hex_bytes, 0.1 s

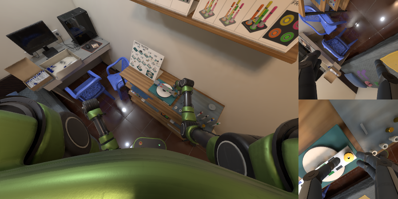R 264 844 494, 1 100 -4, 34 -4 -94, 39, tips 0 -28 145, 12 28 147, -12 27 146. L -435 766 269, -35 82 45, -13 44 -89, 126, tips 0 75 145, 12 -74 147, -12 -74 147. Base. Camera 981, 0 90 44, 100 0 0

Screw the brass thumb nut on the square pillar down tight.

8077F87FB7F581F55EB10800800800800800800800800800800800800800800800000800800800800800800800800800800800800
